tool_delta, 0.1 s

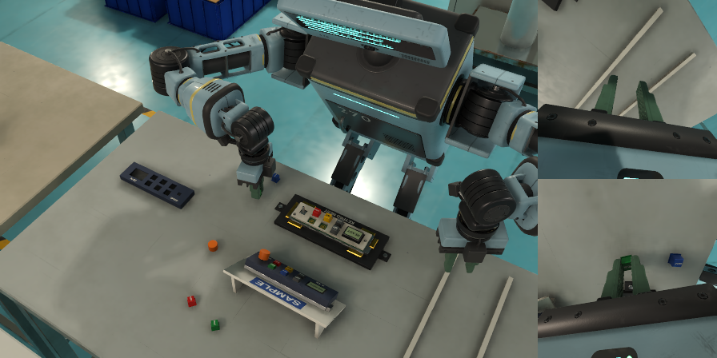R -58 1008 860, 0 100 0, 34 0 94, 13. L 341 914 580, 1 100 1, 100 -1 -6, 30. Base. Camera 1042, -2 75 66, 100 3 0

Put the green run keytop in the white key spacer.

R483496468500500532495 L500500500
